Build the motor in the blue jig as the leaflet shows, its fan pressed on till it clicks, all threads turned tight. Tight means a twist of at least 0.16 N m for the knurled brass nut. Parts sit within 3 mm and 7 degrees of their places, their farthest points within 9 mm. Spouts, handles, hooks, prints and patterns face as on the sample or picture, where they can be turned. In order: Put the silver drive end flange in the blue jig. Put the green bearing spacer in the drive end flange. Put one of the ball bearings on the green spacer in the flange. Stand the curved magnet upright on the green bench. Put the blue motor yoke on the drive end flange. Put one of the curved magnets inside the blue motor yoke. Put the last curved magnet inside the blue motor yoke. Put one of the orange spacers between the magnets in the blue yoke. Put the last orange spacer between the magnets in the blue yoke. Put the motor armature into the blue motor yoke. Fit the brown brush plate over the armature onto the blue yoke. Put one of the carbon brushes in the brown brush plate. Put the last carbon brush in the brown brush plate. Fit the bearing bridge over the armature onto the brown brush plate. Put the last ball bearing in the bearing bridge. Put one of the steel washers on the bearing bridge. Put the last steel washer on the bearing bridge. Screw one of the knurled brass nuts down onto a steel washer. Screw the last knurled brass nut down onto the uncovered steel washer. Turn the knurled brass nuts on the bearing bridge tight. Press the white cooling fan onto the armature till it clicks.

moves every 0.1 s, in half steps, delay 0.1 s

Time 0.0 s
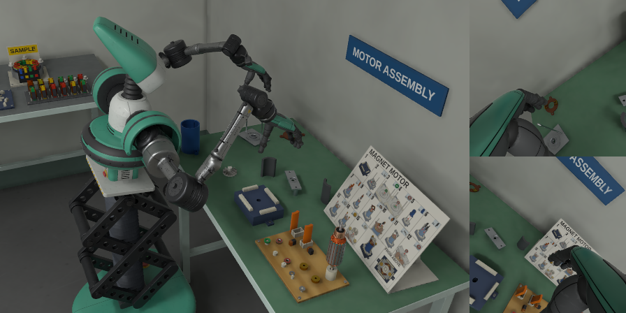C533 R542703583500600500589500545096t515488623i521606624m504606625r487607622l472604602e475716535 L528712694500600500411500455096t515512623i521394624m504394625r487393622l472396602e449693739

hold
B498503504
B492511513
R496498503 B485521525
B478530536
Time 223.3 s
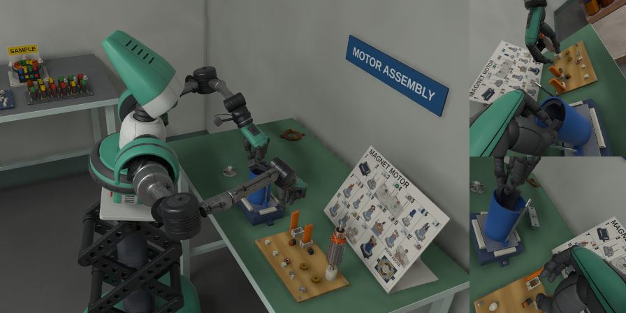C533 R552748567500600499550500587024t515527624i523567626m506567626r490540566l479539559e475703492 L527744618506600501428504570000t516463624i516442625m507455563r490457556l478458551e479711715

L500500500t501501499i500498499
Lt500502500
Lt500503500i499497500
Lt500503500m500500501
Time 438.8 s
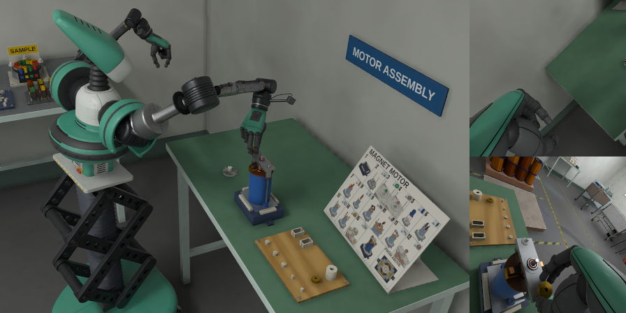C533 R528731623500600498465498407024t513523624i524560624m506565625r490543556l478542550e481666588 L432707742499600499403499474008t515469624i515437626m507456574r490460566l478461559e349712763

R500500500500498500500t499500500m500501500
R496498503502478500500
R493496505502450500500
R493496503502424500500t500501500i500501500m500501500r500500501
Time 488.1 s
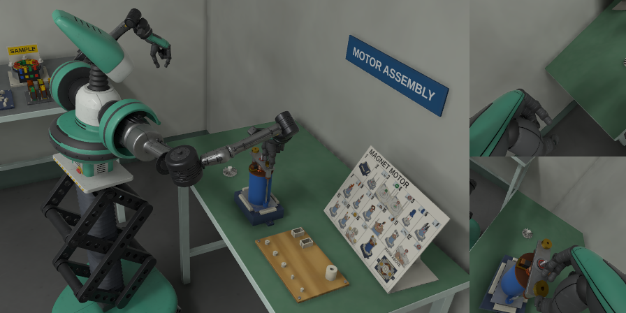C533 R539731599501600499476501597029t515523625i523567625m506568625r490541565l478540559e474704551 L432707742499600499403499474008t515469624i515437626m507456574r490460566l478461559e349712763

R497498496498498500500
hold
Rt500504499
R500502500t501502500i501497500m500496500r500500501l501500501
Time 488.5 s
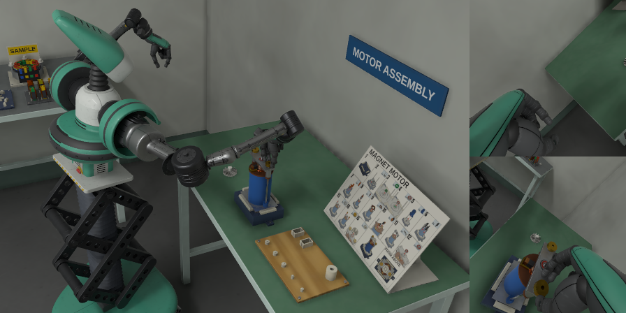C533 R539731599501600499468501595028t514525624i523567625m506568625r490541565l478540559e476706553 L431707742499600499403499474008t515469624i515437626m507456574r490460566l478461559e349712763

R499504496498502500500t501501500i501496500m500495500
R497504493500518500500t501500500i500496500m500494500
R497504494500560500500i500495500m500494500
R497502496500598500500i500495500m500494500e413446440
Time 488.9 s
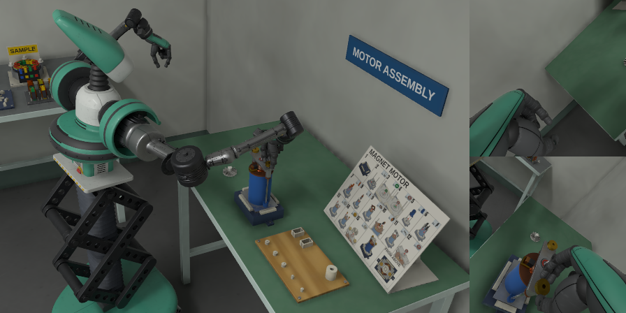C533 R539731599500600498473502596023t515525624i524564625m506563626r490541566l479539560e474705551 L432707742499600499403499474008t515469624i515437626m507456574r490460566l478461559e349712763

R498500498500616500500t500502500i500499500m500498499
R498500498502618498500t500508499i499498499m500496498r500500499l500500499
R500500498500610498500t501514497i499496498m499493496r500500497l500500497
R500500498500604498500t502516495i499493497m499490495
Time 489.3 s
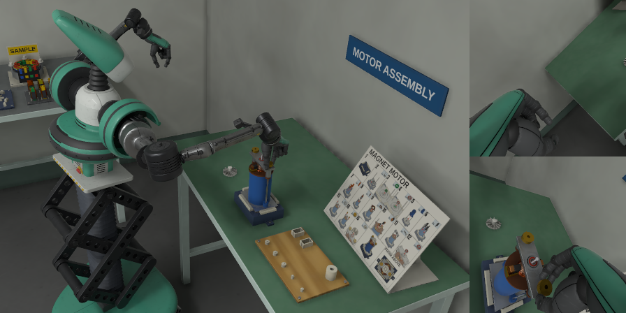C533 R539731598500600498549502587020t515527624i524561625m507562626r490541566l479539559e456693541 L431707742499600499403499474008t515469624i515437626m507456574r490460566l478461559e349712763

R498502498500600498500t502514496m499489495r500500497l501500497
R498502498500598498500t501515496i498491498m500488496r500500497
R498502498500598500500m500488495l501501498
R497502496500600500500r500500497l500500498
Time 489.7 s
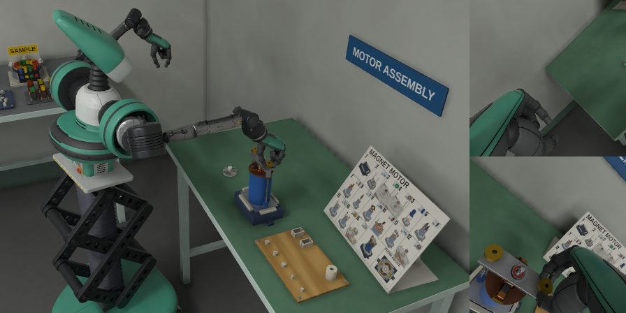C533 R539731598500600498595501532017t516529624i524561625m506562626r490540562l479540556e447677543 L432707742499600499403499474008t515469624i515437626m507456574r490460566l478461559e349712763

R497504496498604500500l500500498
R497504494498610500500r500501497l500500498e551452563
R497502494498616500500
R497502493496620501500e571470584
